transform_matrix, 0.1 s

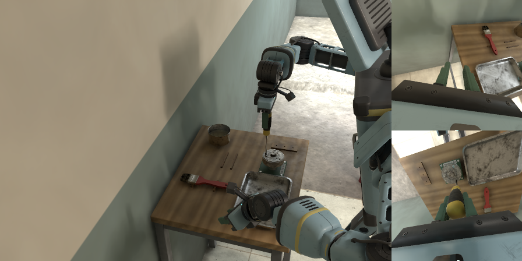R 409 -70 229, 1 0 -100, 3 100 0, 29. L 438 367 179, 64 -30 -71, -42 -91 1, 31. Base. Camera 209 1133 1053, 30 -76 -57, -94 -33 -7
right matrix: -1.000 0.026 0.007 0.409 0.026 1.000 0.002 -0.070 -0.007 0.002 -1.000 0.229; gripper: 0.029
left matrix: 0.644 -0.418 0.641 0.438 -0.290 -0.909 -0.301 0.367 0.708 0.008 -0.706 0.179; gripper: 0.031
base: 0.000 0.000 0.000

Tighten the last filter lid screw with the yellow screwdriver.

right matrix: -0.860 0.511 0.008 0.407 0.511 0.860 -0.002 -0.073 -0.008 0.002 -1.000 0.228; gripper: 0.001
left matrix: 0.644 -0.417 0.641 0.438 -0.290 -0.909 -0.300 0.367 0.708 0.008 -0.707 0.179
